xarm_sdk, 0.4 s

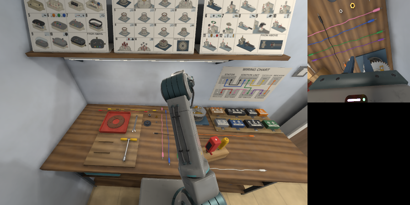R 642 -37 173, 0 -1 -100, 97 -23 0, 26. Base. Head 2 41. Camera 8 154 761, 75 3 -66, 4 -100 0
arm.set_servo_cartesian([641.6, -37.0, 173.2, -179.8, 0.3, 76.6])
arm.set_gripper_position(204)
base.move(0.0, 0.0, 0.0)
head.move(2.3, 41.2)

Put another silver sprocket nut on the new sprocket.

arm.set_servo_cartesian([629.5, 52.0, 132.2, -180.0, 0.2, 110.4])
base.move(0.1, 0.0, 0.0)
